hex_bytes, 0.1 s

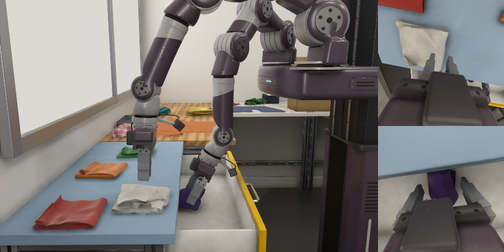R 2 420 987, -46 89 -1, -3 -1 100, 94. L -120 283 796, -5 100 -7, 0 7 100, 30. Base. Camera 1136, 0 19 98, 100 1 0

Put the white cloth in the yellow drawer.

7EC811763800800800015800800800800800800AE4800800800
